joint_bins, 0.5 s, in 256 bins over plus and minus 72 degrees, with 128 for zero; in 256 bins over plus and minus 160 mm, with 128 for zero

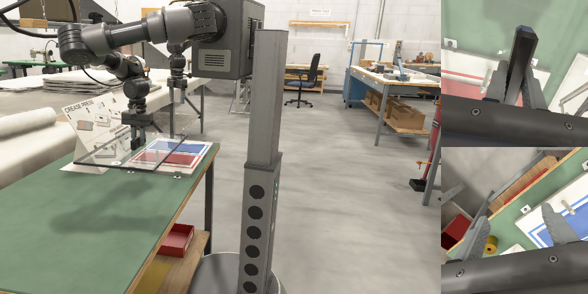R joints 95 51 -121 110 -63 -6 75, 454 -372 207, 0 0 -100, -95 32 0, 70. L joints 79 28 -117 128 -70 -27 106, 340 207 149, 0 1 -100, 99 16 0, 20. Torso joints 927. Base. Camera -355 1291 553, 30 -90 -31, -95 -32 3

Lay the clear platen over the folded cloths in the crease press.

128 128 128 128 128 128 128 163 130 90 128 110 129 138 149 0 129 128 128 128
